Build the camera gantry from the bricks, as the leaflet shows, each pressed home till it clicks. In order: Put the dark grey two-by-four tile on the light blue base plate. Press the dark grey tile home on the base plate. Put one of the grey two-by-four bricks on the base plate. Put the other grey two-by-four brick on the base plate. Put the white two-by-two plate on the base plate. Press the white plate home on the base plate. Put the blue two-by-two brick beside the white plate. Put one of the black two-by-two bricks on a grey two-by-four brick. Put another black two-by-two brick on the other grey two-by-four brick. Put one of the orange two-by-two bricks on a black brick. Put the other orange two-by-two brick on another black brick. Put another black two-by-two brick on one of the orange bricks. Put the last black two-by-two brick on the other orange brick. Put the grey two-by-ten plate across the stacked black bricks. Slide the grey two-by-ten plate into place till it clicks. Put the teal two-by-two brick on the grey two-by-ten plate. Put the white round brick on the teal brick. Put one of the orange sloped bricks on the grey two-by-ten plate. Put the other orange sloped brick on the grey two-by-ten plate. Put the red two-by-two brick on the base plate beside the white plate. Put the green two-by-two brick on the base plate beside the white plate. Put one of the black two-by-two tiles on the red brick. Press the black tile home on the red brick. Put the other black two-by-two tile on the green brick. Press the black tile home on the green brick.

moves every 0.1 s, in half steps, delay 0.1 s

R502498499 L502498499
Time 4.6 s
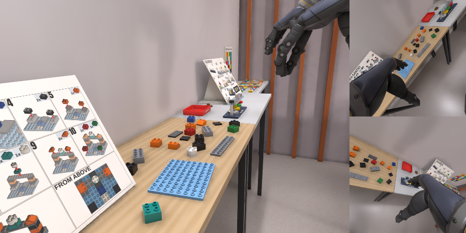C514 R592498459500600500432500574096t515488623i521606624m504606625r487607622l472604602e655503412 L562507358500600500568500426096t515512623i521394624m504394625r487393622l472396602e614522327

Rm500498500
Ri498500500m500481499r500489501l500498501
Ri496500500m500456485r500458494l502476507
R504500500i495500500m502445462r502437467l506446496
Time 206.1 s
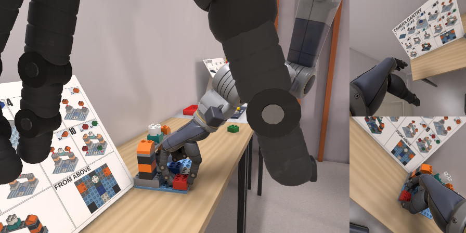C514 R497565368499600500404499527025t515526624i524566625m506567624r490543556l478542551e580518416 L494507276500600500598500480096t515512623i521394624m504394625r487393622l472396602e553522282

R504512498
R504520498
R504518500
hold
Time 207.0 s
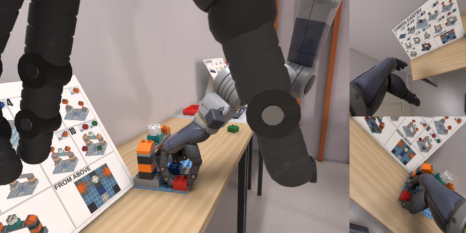C514 R497565369499600500404499527026t515526624i524567625m506567625r490543556l478542551e581518416 L494507276500600500598500480096t515512623i521394624m504394625r487393622l472396602e553522282

R504494498t500498500i500503500m500503500
R504474498t500497500i500504500m500504500
R505454502500502500500t500492500i500508500m500508500r500499502l500499501
R514448520500512500500t500488500i500512500m500512500r500497503l500500503
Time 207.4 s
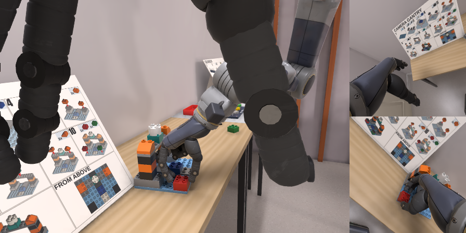C514 R498562368499600500404499527033t515522624i524571625m506571625r490543556l478542551e580518416 L494507276500600500598500480096t515512623i521394624m504394625r487393622l472396602e553522282

R522450538500524500500m500509500r500498506l500499503
R527466549500532500500t500495500r500499504l501498506
R531484554500534500500
R534494555500536500500r500500502l500500503
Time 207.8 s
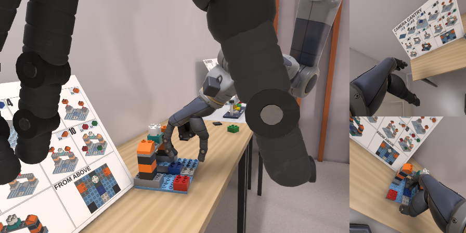C514 R502553377499600500411499545055t515512624i524582625m506581625r490540562l478540556e583518417 L494507276500600500598500480096t515512623i521394624m504394625r487393622l472396602e553522282

R534498555500536500500r500500502l500500502
R532500556502536499500r500500502
R531500554501536497500r500500502
R531500554499536498500r500500502
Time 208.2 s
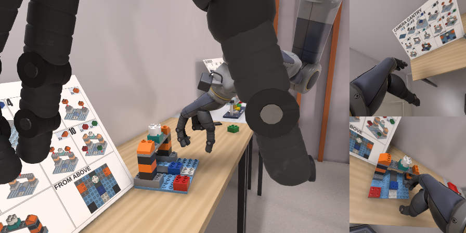C514 R509552389499600500427499568055t515512624i524582625m506582625r490540564l478539559e587516422 L494507276500600500598500480096t515512623i521394624m504394625r487393622l472396602e553522282

R531500554500536500500r500500502
R531500554502534499500
R531500554502534499500
R532500556500536500500
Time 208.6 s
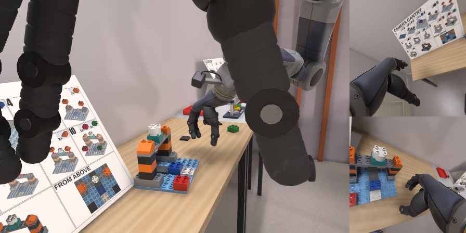C514 R515552401499600500447499585055t515512624i524582625m506582625r490540566l478539559e591514425 L494507276500600500598500480096t515512623i521394624m504394625r487393622l472396602e553522282

R534498555500536500500
R533498553499536498500
R531500554500534500500
R531500554500534500500e515490513
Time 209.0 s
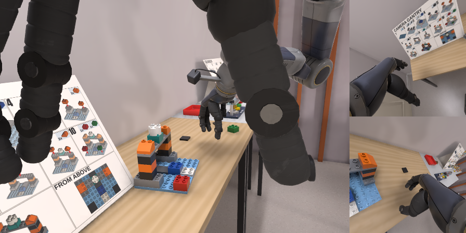C514 R523552415499600500476500597055t515512624i524582625m506582625r490540566l478539559e598513427 L494507276500600500598500480096t515512623i521394624m504394625r487393622l472396602e553522282

R533500553500536500500e510490513
R531500554502536499500e509488516
R531498554502536499500e510488513
R531498554500534500500e513490509
